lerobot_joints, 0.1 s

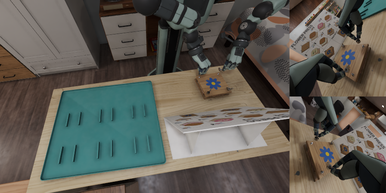R joints 118 24 60 136 53 39 -6, 418 -43 85, 10 9 -99, 92 36 13, 0, tips 13 32 104, 14 43 105, 6 38 53, -8 36 47. L joints 117 44 57 134 38 28 -40, 428 87 84, 4 -10 -99, -86 50 -9, 0, tips 14 -32 104, 15 -43 105, 6 -38 53, -8 -36 47. Torso joints 656. Base. Camera 797 -431 619, -51 10 -85, 25 97 -4
{"right_j1.pos": 117.7, "right_j2.pos": 24.4, "right_j3.pos": 60.1, "right_j4.pos": 135.9, "right_j5.pos": 52.9, "right_j6.pos": 38.5, "right_j7.pos": -6.4, "right_grip.pos": 0, "right_thumb_x.pos": 13.0, "right_thumb_y.pos": 32.3, "right_thumb_z.pos": 103.9, "right_index_x.pos": 14.0, "right_index_y.pos": 42.9, "right_index_z.pos": 105.2, "right_middle_x.pos": 5.6, "right_middle_y.pos": 37.8, "right_middle_z.pos": 52.8, "right_ring_x.pos": -8.3, "right_ring_y.pos": 36.2, "right_ring_z.pos": 46.8, "left_j1.pos": 116.8, "left_j2.pos": 43.8, "left_j3.pos": 56.7, "left_j4.pos": 134.1, "left_j5.pos": 38.1, "left_j6.pos": 27.7, "left_j7.pos": -40.0, "left_grip.pos": 0, "left_thumb_x.pos": 14.4, "left_thumb_y.pos": -31.9, "left_thumb_z.pos": 103.9, "left_index_x.pos": 15.3, "left_index_y.pos": -42.6, "left_index_z.pos": 104.8, "left_middle_x.pos": 5.7, "left_middle_y.pos": -37.9, "left_middle_z.pos": 52.9, "left_ring_x.pos": -8.5, "left_ring_y.pos": -36.3, "left_ring_z.pos": 47.1, "t1.pos": 656.0, "forward.pos": 0.0, "left.pos": 0.0, "turn_left.pos": 0.0}

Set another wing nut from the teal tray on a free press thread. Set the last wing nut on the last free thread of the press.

{"right_j1.pos": 117.5, "right_j2.pos": 24.5, "right_j3.pos": 59.9, "right_j4.pos": 136.1, "right_j5.pos": 52.8, "right_j6.pos": 38.9, "right_j7.pos": -6.4, "right_grip.pos": 0, "right_thumb_x.pos": 14.7, "right_thumb_y.pos": 42.2, "right_thumb_z.pos": 100.3, "right_index_x.pos": 16.4, "right_index_y.pos": 31.9, "right_index_z.pos": 101.1, "right_middle_x.pos": 5.6, "right_middle_y.pos": 37.8, "right_middle_z.pos": 52.7, "right_ring_x.pos": -8.2, "right_ring_y.pos": 36.2, "right_ring_z.pos": 46.7, "left_j1.pos": 116.9, "left_j2.pos": 43.1, "left_j3.pos": 56.6, "left_j4.pos": 134.1, "left_j5.pos": 38.7, "left_j6.pos": 28.1, "left_j7.pos": -39.5, "left_grip.pos": 0, "left_thumb_x.pos": 16.0, "left_thumb_y.pos": -40.9, "left_thumb_z.pos": 100.9, "left_index_x.pos": 16.0, "left_index_y.pos": -32.7, "left_index_z.pos": 100.8, "left_middle_x.pos": 5.7, "left_middle_y.pos": -37.9, "left_middle_z.pos": 52.8, "left_ring_x.pos": -8.4, "left_ring_y.pos": -36.4, "left_ring_z.pos": 47.1, "t1.pos": 656.0, "forward.pos": 0.0, "left.pos": 0.1, "turn_left.pos": 0.0}
